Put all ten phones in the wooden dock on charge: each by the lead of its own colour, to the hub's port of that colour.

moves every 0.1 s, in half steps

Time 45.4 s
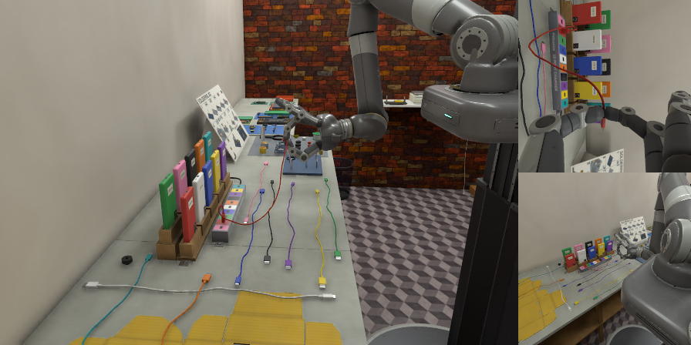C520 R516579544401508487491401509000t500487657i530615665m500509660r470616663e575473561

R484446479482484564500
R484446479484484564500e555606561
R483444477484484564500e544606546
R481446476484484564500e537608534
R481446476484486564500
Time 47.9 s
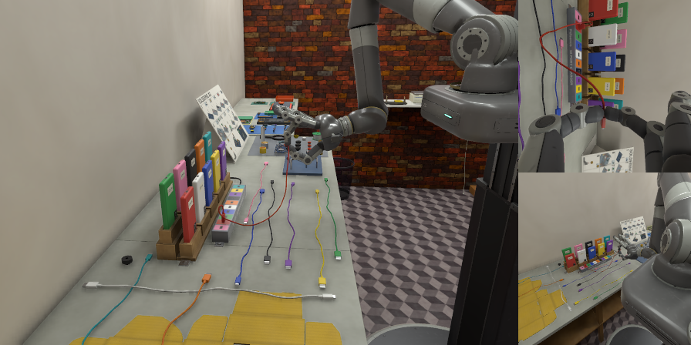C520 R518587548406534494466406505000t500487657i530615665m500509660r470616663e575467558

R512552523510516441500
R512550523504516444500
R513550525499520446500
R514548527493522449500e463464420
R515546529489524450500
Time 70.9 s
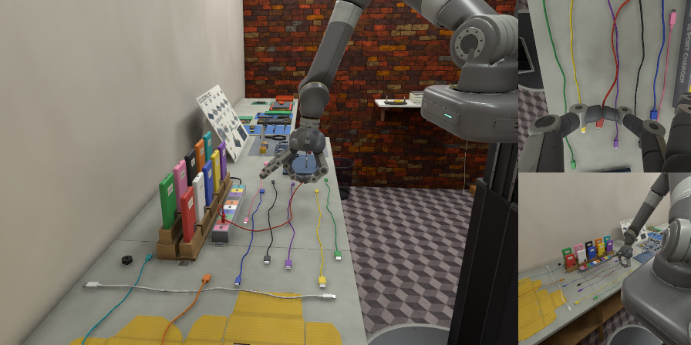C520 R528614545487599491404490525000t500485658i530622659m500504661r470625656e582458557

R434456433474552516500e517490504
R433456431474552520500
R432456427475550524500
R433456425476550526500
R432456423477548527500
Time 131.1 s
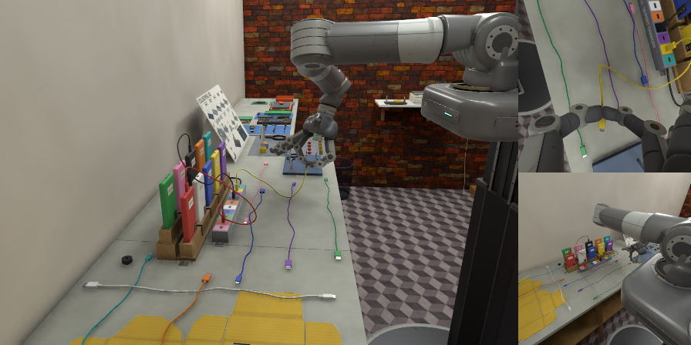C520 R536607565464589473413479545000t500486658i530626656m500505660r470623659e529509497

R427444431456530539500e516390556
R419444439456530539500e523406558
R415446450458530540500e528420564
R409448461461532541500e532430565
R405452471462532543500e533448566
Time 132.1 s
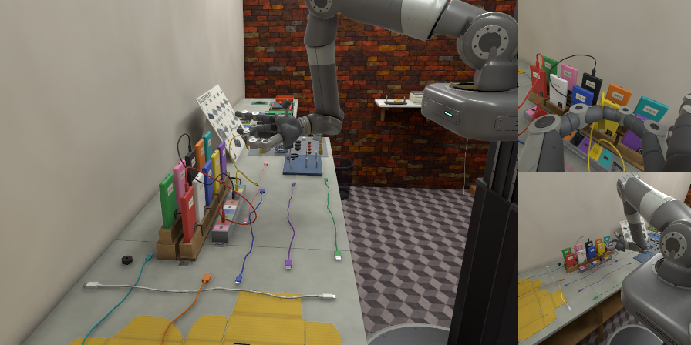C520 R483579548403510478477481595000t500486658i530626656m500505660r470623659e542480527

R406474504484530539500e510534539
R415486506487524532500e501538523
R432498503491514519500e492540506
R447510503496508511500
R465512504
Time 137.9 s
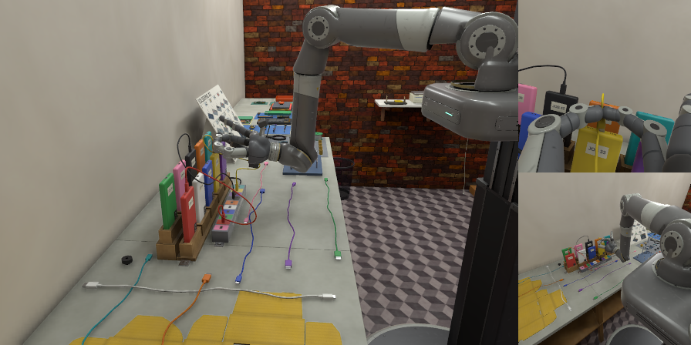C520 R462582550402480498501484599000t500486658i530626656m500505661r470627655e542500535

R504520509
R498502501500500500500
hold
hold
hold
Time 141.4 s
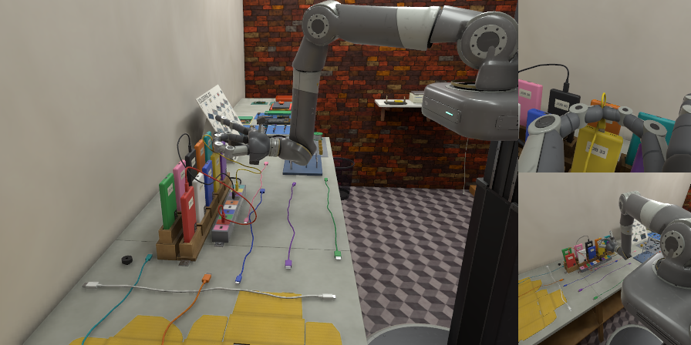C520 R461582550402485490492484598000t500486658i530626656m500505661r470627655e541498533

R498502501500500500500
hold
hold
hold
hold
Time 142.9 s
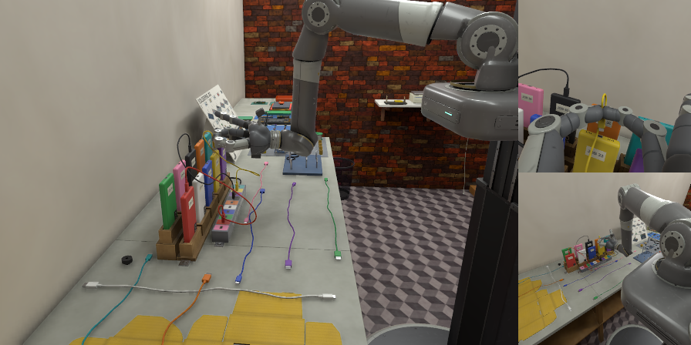C520 R462578550401491490492485599000t500486658i530626656m500505661r470627655e541490531

hold
hold
hold
hold
hold
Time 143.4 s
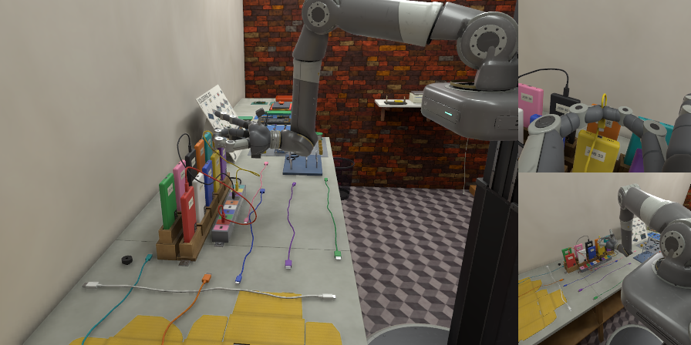C520 R462578550401491490492485599000t500486658i530626656m500505661r470627655e541490531

hold
Rr500488510
hold
Rr500488510
Rr500487509
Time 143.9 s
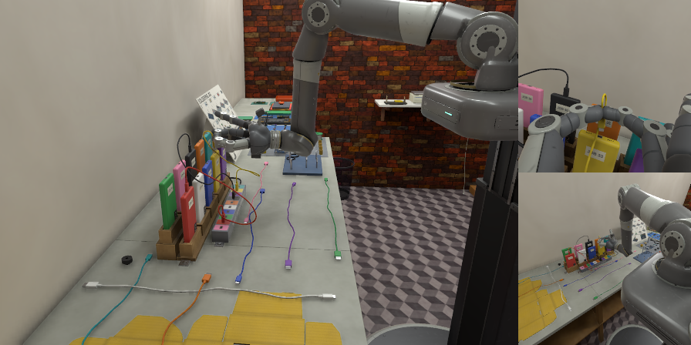C520 R462578550401491490492485599000t500486658i530626656m500505661r470615665e541490531

Rr500487508
Rr500487508
Rr500487507
Rr500486507
Rr500486506
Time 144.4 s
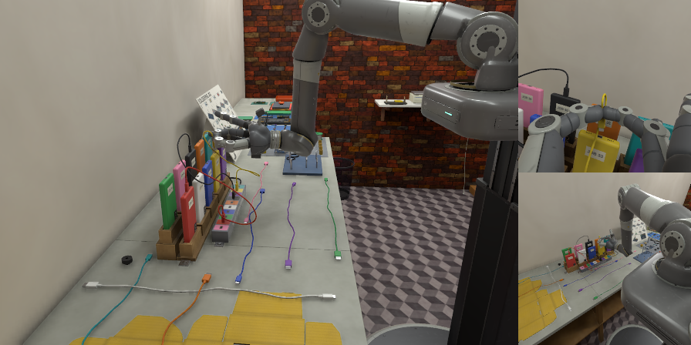C520 R462578550401491490492485599000t500486658i530626656m500505661r470595676e541490531

Rr500486506
Rr500486505
hold
hold
Rr500496501
Rr500501499
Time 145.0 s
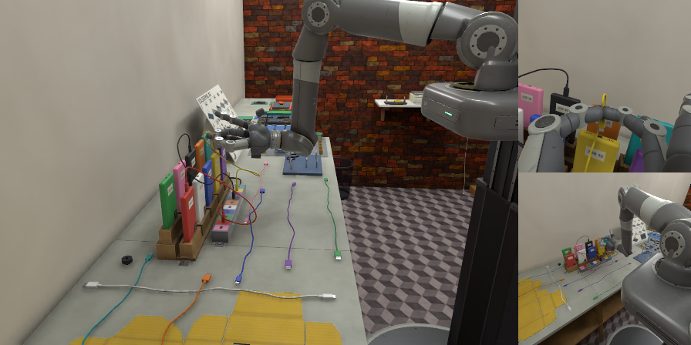C520 R462578550401491490492485599000t500486658i530626656m500505661r470579682e541490531

Rr500485503
hold
Rr500485503
Rr500485502
Rr500486501
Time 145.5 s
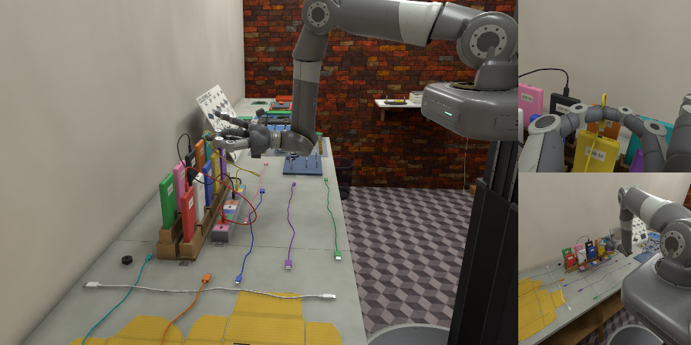C520 R462578550401491490492485599000t500486658i530626656m500505661r470561685e541490531

Rr500486501
hold
hold
hold
hold
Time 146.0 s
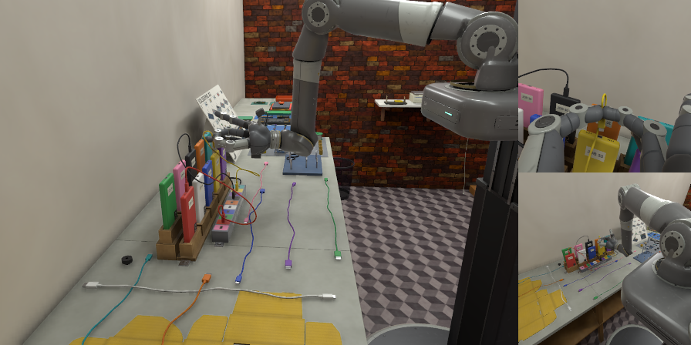C520 R462578550401491490492485599000t500486658i530626656m500505661r470550686e541490531

hold
R500500500498498501500
R501500502494498502500
R502502504492496506500
R502502504488496507500
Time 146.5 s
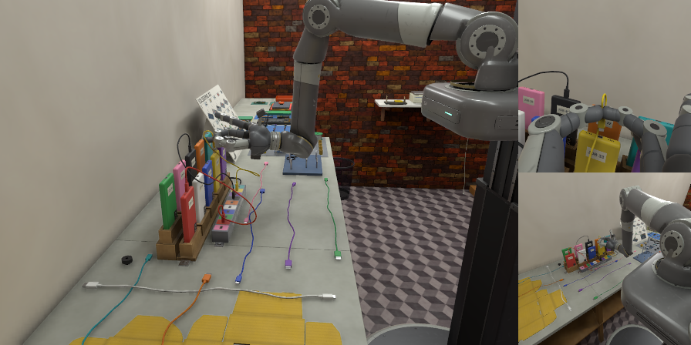C520 R462579551401488489490490599000t500486658i530626656m500505661r470550686e542492533

R502502504485496506500
R503500503487494506500e507516517
R502500504490496507500
R501500502493498505500
hold
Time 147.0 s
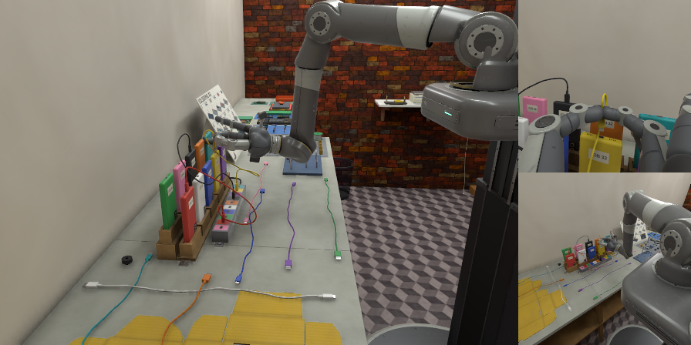C520 R462579551403482487487499599000t500486658i530626656m500505661r470550686e544496538

hold
hold
R500500500
hold
Rr500502498
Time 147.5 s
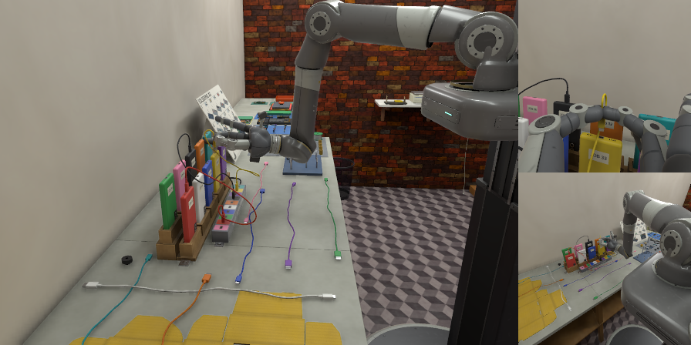C520 R462579551403482487487499599000t500486658i530626656m500505661r470550686e544496538

Rr500492499
Rr500487499
Rr500485499
Rr500486499
Rr500488498
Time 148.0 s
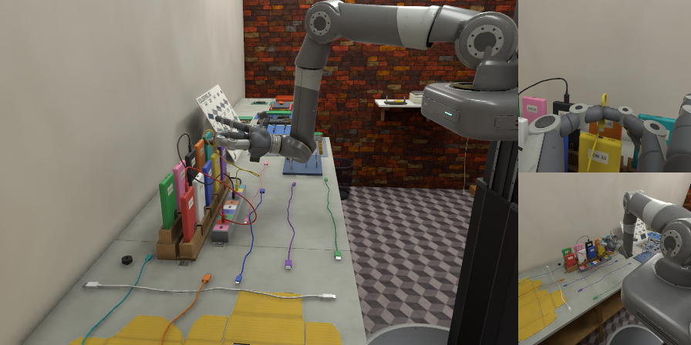C520 R463579552403482487487498599000t500486658i530626656m500505661r470538685e544496538

Rr500486498
Rr500486497
hold
hold
R500500496497498499500r500490498
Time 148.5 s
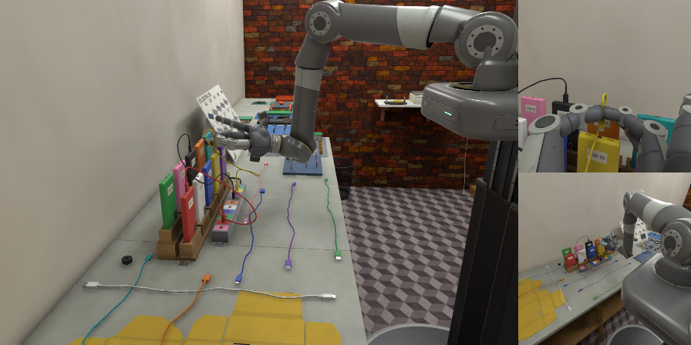C520 R463579552402482488488498599000t500486658i530626656m500505661r470533684e544496538

hold
hold
hold
R498508496
R498514496
R499516494497498499500
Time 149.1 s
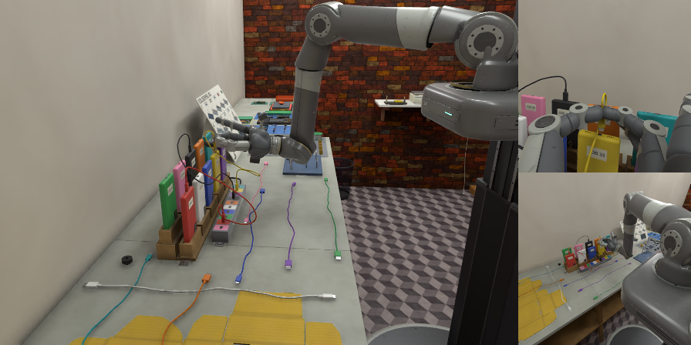C520 R462580552402482487487499599000t500486658i530626656m500505661r470533684e544497539

R500512489
R498510486
R497508484
R499508487r500488498
R501508493
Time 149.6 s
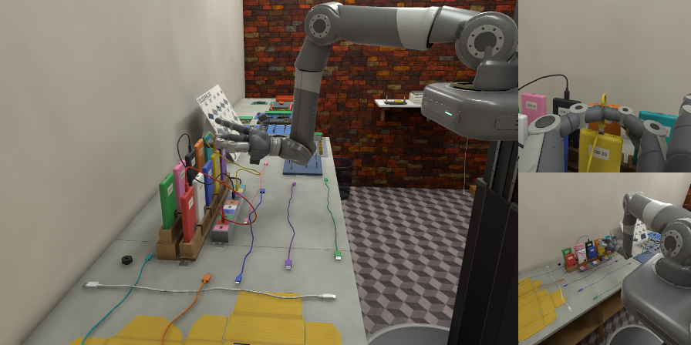C520 R462581551402482487488498599000t500486658i530626656m500505661r470536684e544498538

R499508494
Rr499486497
hold
hold
hold
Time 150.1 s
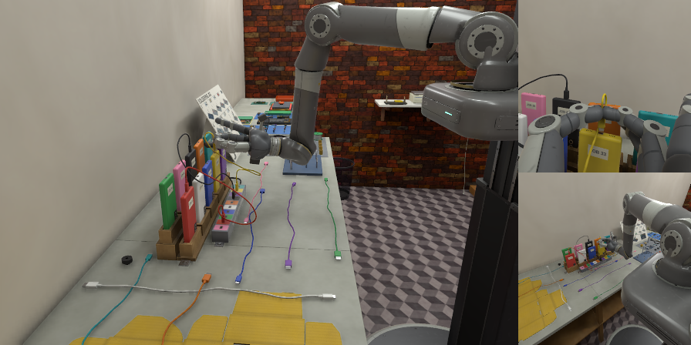C520 R462581552402482487488497599000t500486658i530626656m500505661r470535684e544498538

R499510492494496501500
R498514490491496499500
R498520490
R498524490491496499500
R498526490
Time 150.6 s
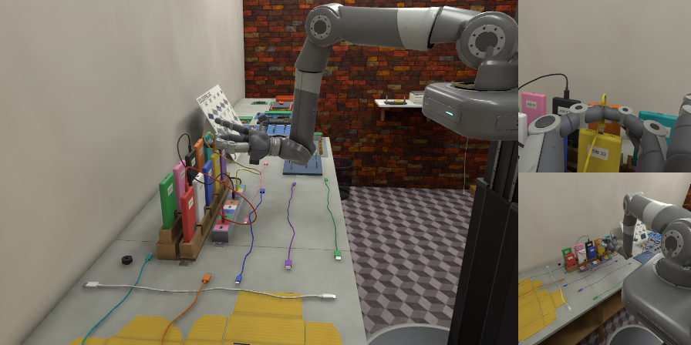C520 R462581551403482487487496599000t500486658i530626656m500505661r470535684e544499538

R501530491
R501534491
R500538489
R496502502497500499500
R496502502
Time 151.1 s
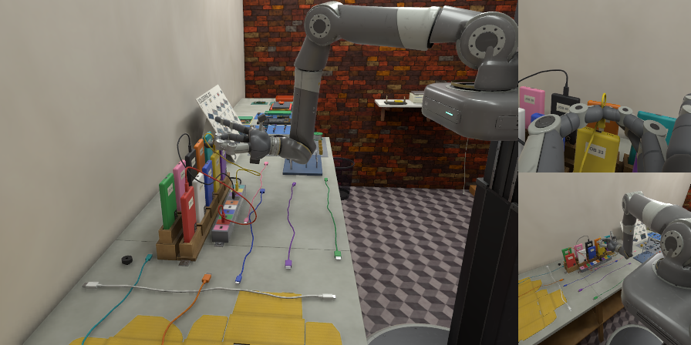C520 R462581552402484487488491599000t500486658i530626656m500505661r470531683e543498537

Rr500490498
hold
Rr500492498
Rr501492498
R499504494r501492498
Rr501492499
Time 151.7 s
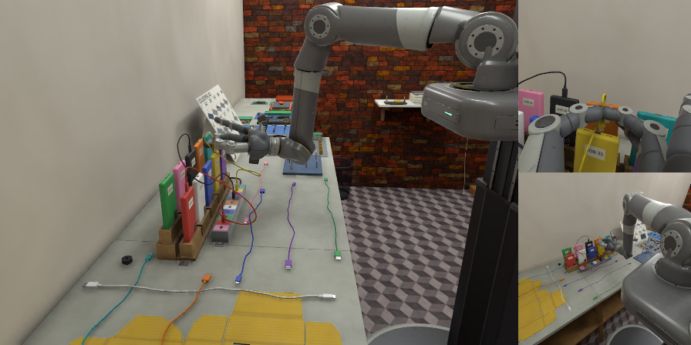C520 R462581552402483487488494599000t500486658i530626656m500505661r470532683e544498538

R502502495
R506500493
R508498494
R508496494
hold
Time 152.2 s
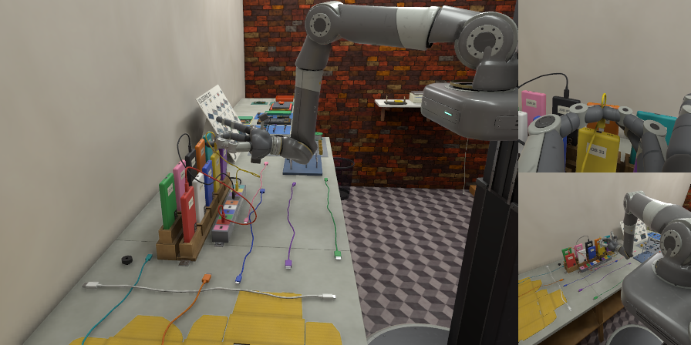C520 R463580552402483487488495599000t500486658i530626656m500505661r470532684e545497539

hold
hold
hold
hold
hold
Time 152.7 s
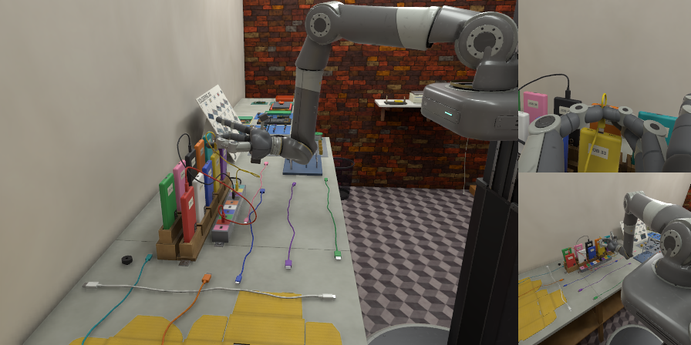C520 R463580551402482486487496599000t500486658i530626656m500505661r470524682e545497539

hold
R503500501
hold
R500500500
hold
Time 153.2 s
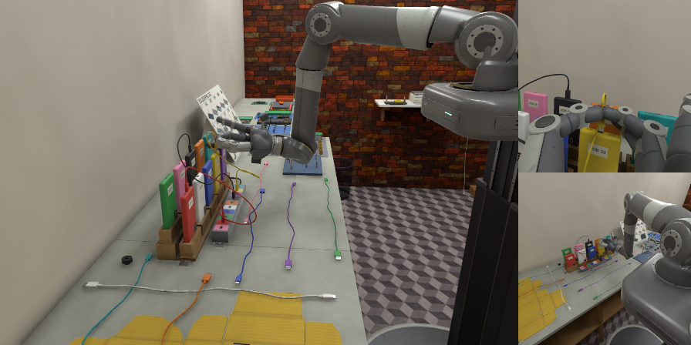C520 R463580551402482486487496599000t500486658i530626656m500505661r470524682e545497539

hold
Rr500506499
hold
hold
Rt500504496r500504498
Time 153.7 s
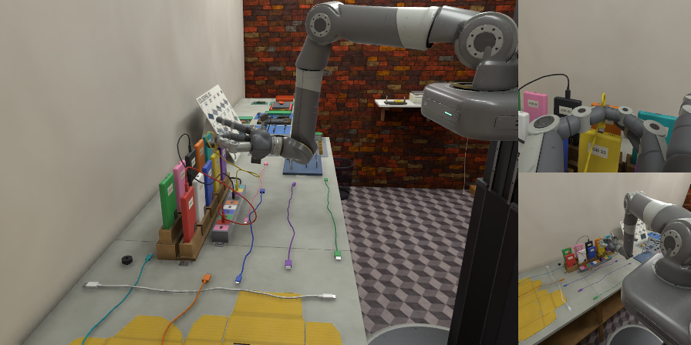C520 R463580551402483486487496599000t500489657i530626656m500505661r470529681e545497539

Rm500488491
Rt500504498r500501498
hold
hold
hold
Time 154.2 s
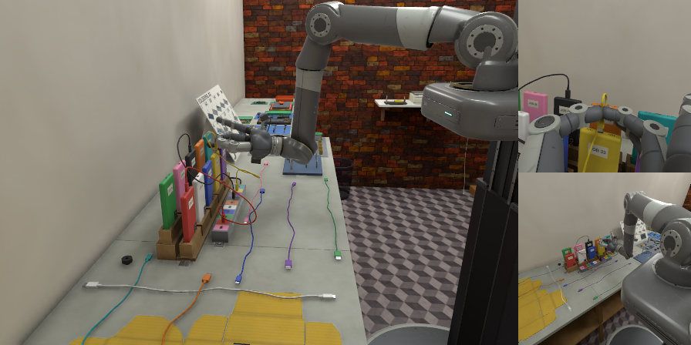C520 R463580551402483486487496599000t500485658i530626656m500504660r470530679e545497539

hold
hold
R500500500503500501500
R497504499504502500500
R494506496504502500500
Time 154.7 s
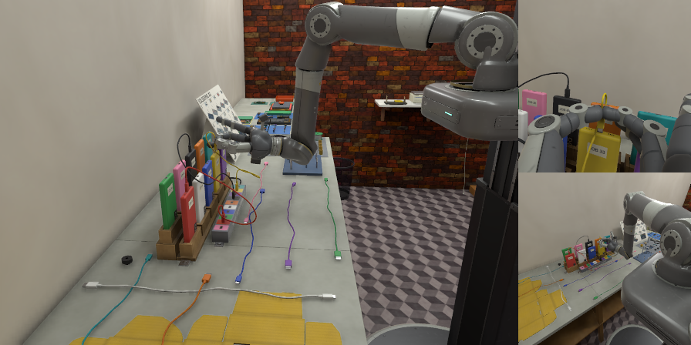C520 R463581551402483487488493599000t500485658i530626656m500505660r470530679e545498539

R492506497503502501500
R496508500
R498510501r500498499
R498512501500500500500r500496498
R498516501r500495497e496514495
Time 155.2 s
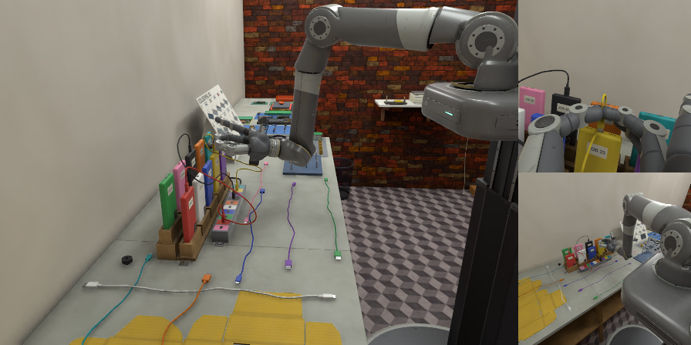C520 R462582551403482487489490599000t500485658i530626656m500505660r470528678e544499538

R501518502r500495498
R501522502
R502520504r500502501
R502524504
R501526502
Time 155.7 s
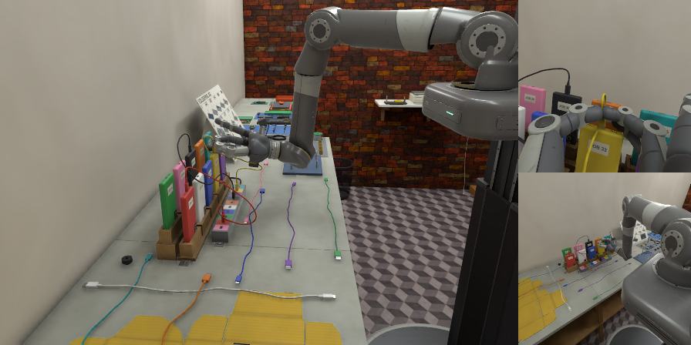C520 R462583550403481487489491599000t500485658i530626656m500505661r470525677e543501538

R496502502500500500500r500506502
R500502504497500499500r500509503
Rr500510503
Rr500510502
Rr500505500
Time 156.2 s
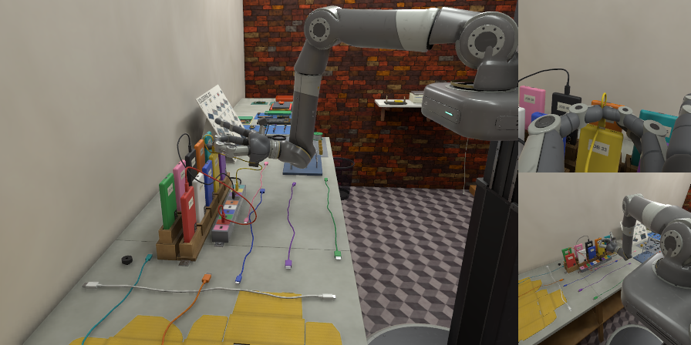C520 R462583551403482487489491599000t500485658i530626656m500505661r470534680e544500538

R499504503r500500498
hold
Rr500491498
Rr500488498
Rr500489498
